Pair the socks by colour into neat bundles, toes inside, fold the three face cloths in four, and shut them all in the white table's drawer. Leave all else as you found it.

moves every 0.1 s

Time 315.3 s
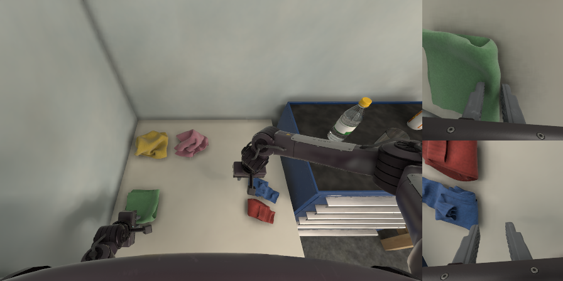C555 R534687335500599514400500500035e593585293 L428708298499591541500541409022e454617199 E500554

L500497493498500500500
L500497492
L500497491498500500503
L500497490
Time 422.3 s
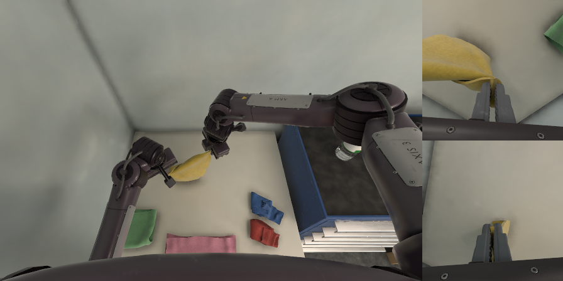C555 R502666352491598519547521414003e568565309 L459668331500598521416511446006e442626232 E500554

R508517485498496498500 L510518479495496499500
R508517485498497498500e500505499 L510518479495497499500
R509517483498497498500 L511517480495497499500
R509517483498496499500 L511517480495497500500
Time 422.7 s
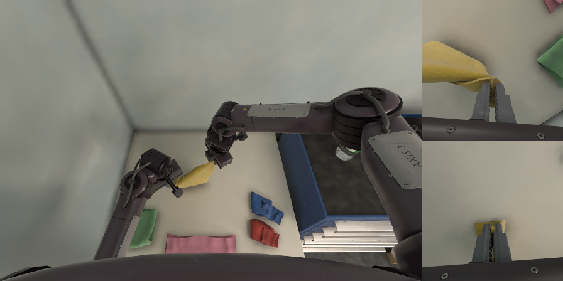C555 R506674345493599515552517416003e569568308 L463676323500599513419508441006e441626228 E500554

R509518484498497499500 L510517480496497500500
R509518484498498499500 L510518481496498500500
R509518483498499499500 L510519481495499500500
R509518483498499499500 L509519481496499500500
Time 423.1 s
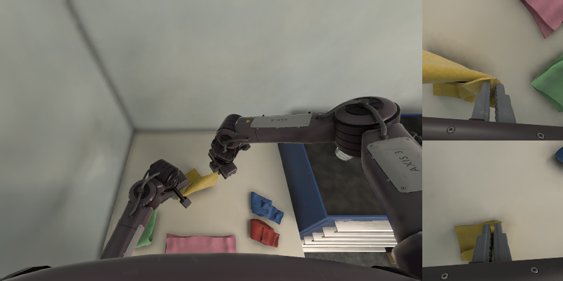C555 R509682339494599512555513417003e571572307 L468684315499600506421503438006e439626225 E500554

R510519482498499499500 L510519481496499500500
R510519483498499499500 L510519482496500500500
R510520482498500499500 L510520482496500500500
R511519482498500499500 L509520482495499500500
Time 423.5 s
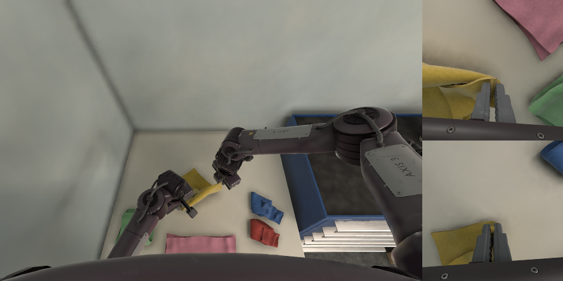C555 R514691331496600509556510417003e573577305 L472693307499600500422500438006e438625224 E500554

R510518483498499499500e501507497 L508518483496499500500
R506511490 L506511490
L502503496499500500500
hold
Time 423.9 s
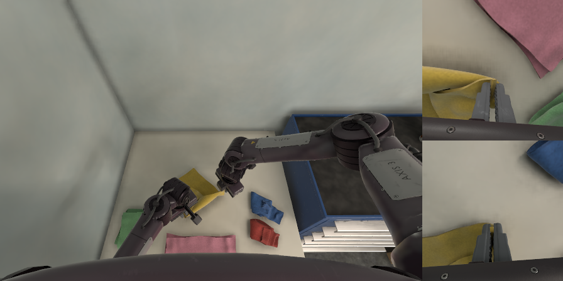C555 R516696327496600507556508418003e573579304 L474699303499600496422497437006e439625224 E500554

R500499499
L500500499500500500509
hold
L499501498500500500524
L499501498
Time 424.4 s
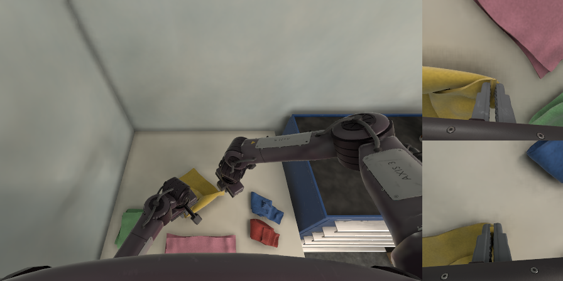C555 R516696327496600507556508418003e573579304 L474699302500600496422497437012e439625224 E500554

L499501498
hold
hold
hold
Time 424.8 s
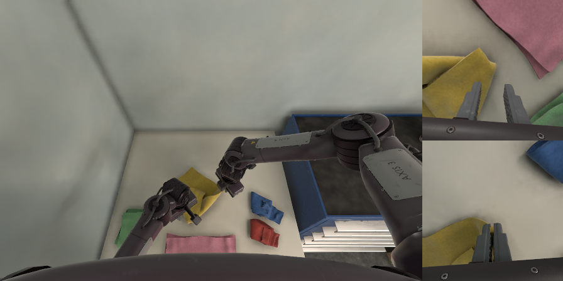C555 R516696327496600507556508418003e573579304 L474699302500600496422497437030e439625223 E500554

hold
hold
R501502497500499500500 L498482502501504500500
R502504495501498501500 L496466506502508500500
R503504494501497501500 L497470508502510499500
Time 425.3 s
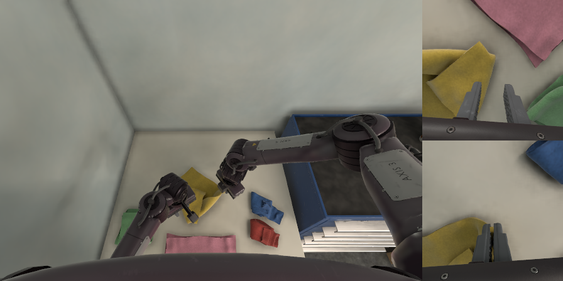C555 R517697326495600508558509419003e574579304 L473690304500600498418498443030e439625222 E500554

R503504495501497501500 L498483509501512500500
R503504496501498501500 L499492513501514500500
R502503497501498501500 L500497517502516500500
R502503496501498501500 L500499519502517501500
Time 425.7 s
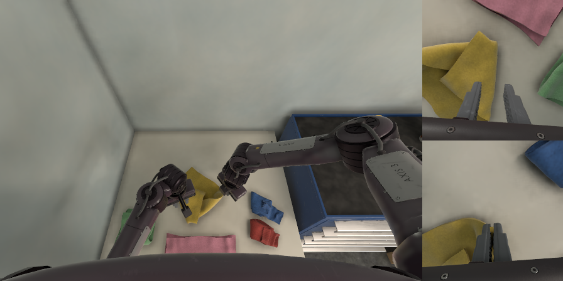C555 R518699325494599509560511421003e576580303 L473687311499600500407499463030e441626226 E500554

R502503496501498501500 L500500520502516501500
R501502496501498501500 L500500521502516500500
R501502496501498501500 L501499522503517500500e502500526
R502502496501498501500 L501499523503517500500
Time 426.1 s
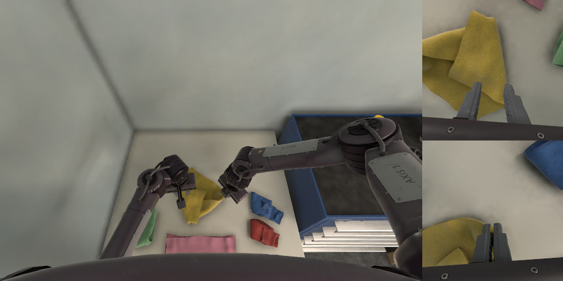C555 R518701323492599510562513423003e577580303 L473688321499600504401499488030e441627235 E500554

R502502497501498501500 L500499523502516500500
R501502497501498501500 L501500522502516500500
R501502496501498501500 L501500520502516501500
R501502496501498501500 L501501519502517501500
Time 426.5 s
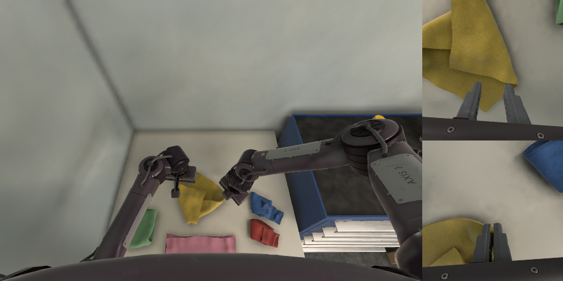C555 R519702322490599511564515425003e579580302 L473688331499600507401498513030e441626245 E500554

R501502497501498501500 L503504519502517501500
R501502497502497501500 L505507518502516502500
R502502497 L507509518502516502500
R502501497501498501500 L509512518502517501500
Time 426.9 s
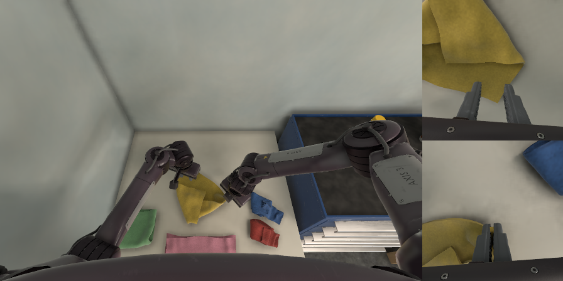C555 R520703321488599513566517427003e580581301 L476692339499600509408495538030e438623256 E500554

R501501497501497501500 L510514517502517501500
R501501497501497501500 L510515517502516501500
R501501498501498501500e504504497 L512516517502516501500
R501502498501498501500e506506495 L512517517502516502500
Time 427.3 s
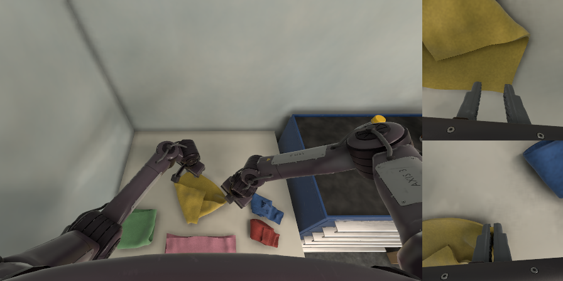C555 R520704320486598513569519430003e582581300 L481699347499599512421492560030e438619267 E500554

R501502497501498501500e505505495 L512517515502515501500
L507510509501510501500
R500499499
hold
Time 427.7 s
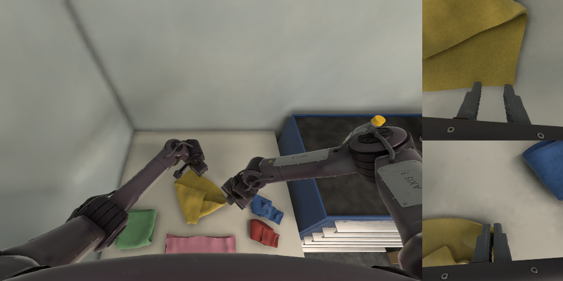C555 R520705320485598514569520431003e583583299 L483704351499599513429490569030e440615274 E500554

hold
hold
hold
R500500500
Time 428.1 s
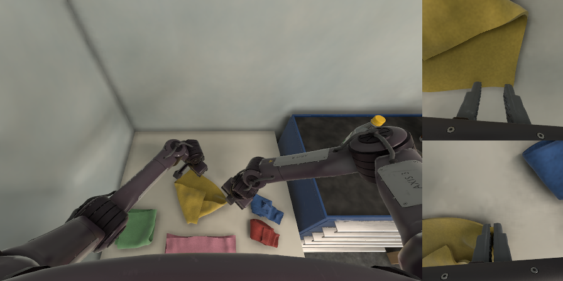C555 R521704320486598514569520431003e583583299 L483704351499599513428490569030e440615274 E500554

hold
hold
R499499499
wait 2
L498505502499500497500
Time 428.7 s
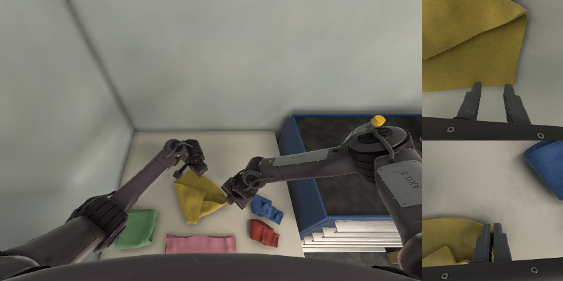C555 R520705320486598514569520431003e583583299 L483704351500599513428491569030e440615274 E500554

L496511505497500495500
L495512506497500494500
L496511505497500495500
L497506502498500497500
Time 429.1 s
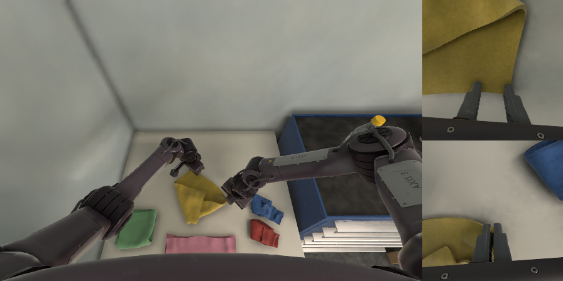C555 R520705320486598514569520431003e583583299 L481709354508599508428500569030e444612279 E500554

L499500500
hold
R500499499
hold
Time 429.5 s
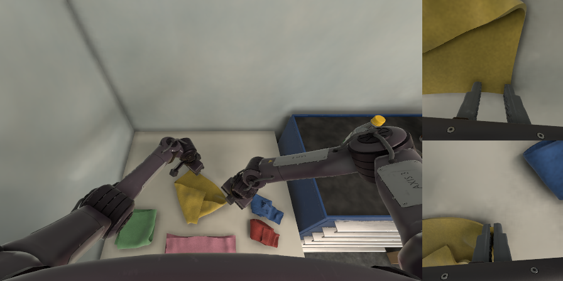C555 R520705320486598514569520431003e583583299 L481709354508599508428500569030e444612280 E500554

hold
L500503499
L500507499
hold
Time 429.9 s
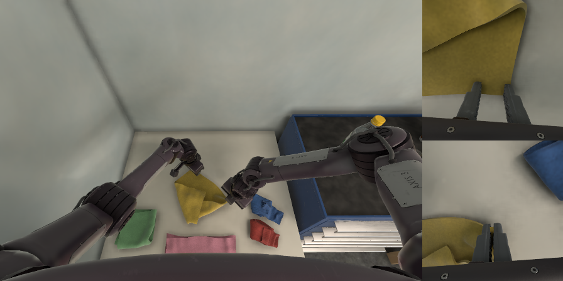C555 R520705320486598514569520431003e583583299 L481711354508599508428500569030e445611281 E500554

hold
L499503497
hold
hold
L499502497
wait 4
L499501497500500500492
L500501497
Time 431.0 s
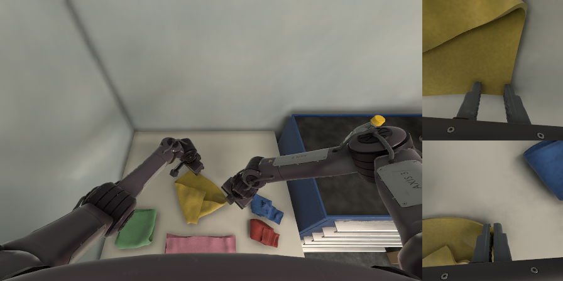C555 R520705320486598514569520431003e583583299 L481711354508599508428500569030e445611281 E500554

L501502496500500500490
L502502495
L502501494
L502501495500500500490
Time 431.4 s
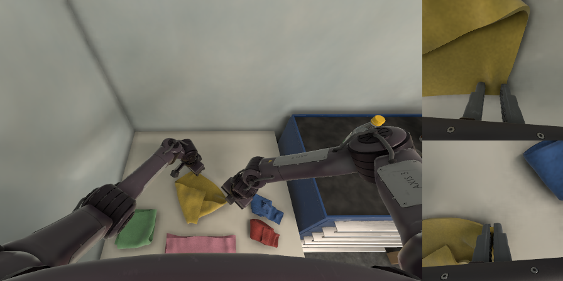C555 R520705320486598514569520431003e583583299 L482711353508599508428500569014e445612280 E500554

L502502495
L502502495500500500497
L502501495
L501502495500500500497
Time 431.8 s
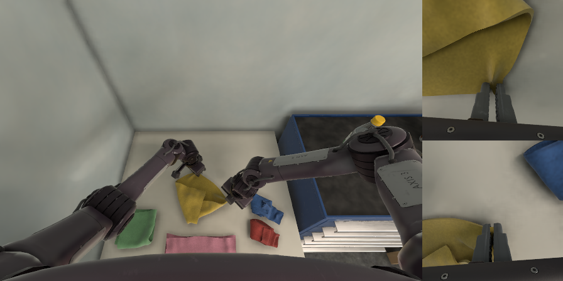C555 R520705320486598514569520431003e583583299 L483711353508599509428500569004e445612279 E500554

hold
L500502496500500499504
L500502496499500499495
L500502496499500500500
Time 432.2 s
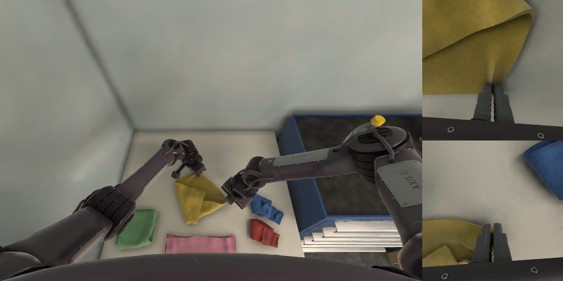C555 R520705320486598514569520431003e583583299 L483711353508599508428500569004e445612279 E500554

hold
hold
hold
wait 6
L500501497
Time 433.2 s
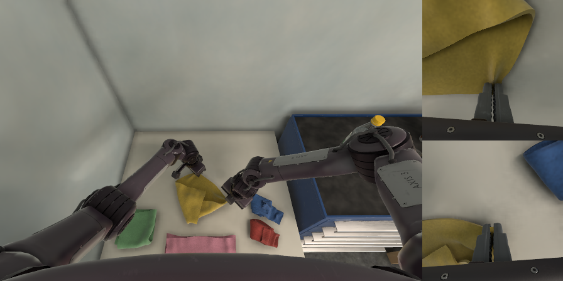C555 R520705320486598514569520431003e583583299 L483711353508599508428500569003e445612279 E500554

L500500496
L500500496501500499500
hold
L499500497500500500500
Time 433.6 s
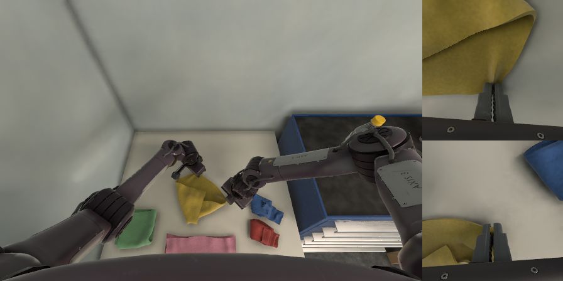C555 R520705320486598514569520431003e583583299 L483711352509599509428500570002e444613278 E500554

L499500498500500500510
L498500499
L497500500500499500514
hold
L497499500500500501519
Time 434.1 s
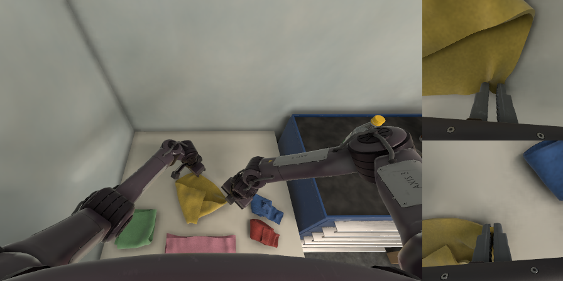C555 R520705320486598514569520431003e583583299 L483711353509599509428500569016e444613279 E500554

L497499500
L497500500500500500504
L497499500
L497499500500500500505
